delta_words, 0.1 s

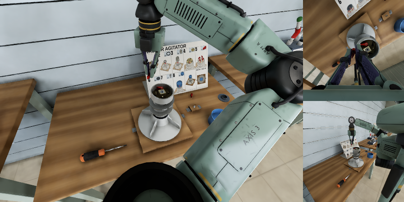R -5 290 411, 0 100 1, 95 0 -31, 10. Base. Head 2 49. Camera 608, 0 75 66, 100 0 0

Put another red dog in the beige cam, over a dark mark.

R right 18 down 23 near 30 ccw 12 close 2 B500500500
